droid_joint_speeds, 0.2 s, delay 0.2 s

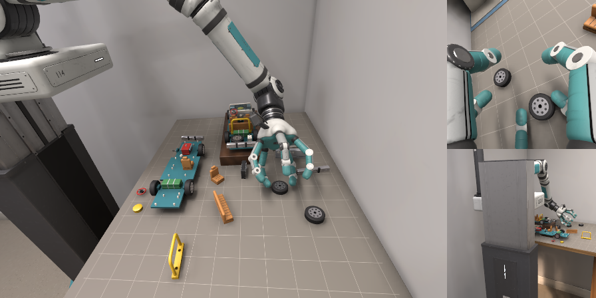R joints -3 77 68 -67 65 -39, 675 -179 62, -1 -84 -55, 0 55 -84, 90, tips 0 -53 147, 50 -16 147, 31 43 147, -31 43 147, -50 -16 147. Torso joints 806. Base. Camera 571 -560 406, -6 84 -55, 99 0 -11

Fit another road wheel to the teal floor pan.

[0.00, 0.08, -0.07, -0.01, -0.01, 0.01, 0.44, 0.000, 0.009, 0.000, -0.012, 0.000, 0.000, -0.007, -0.007, -0.002, 0.006, -0.007, 0.000, 0.011, 0.008, -0.001, 0.000, 0.000, 0.000, 0.00]
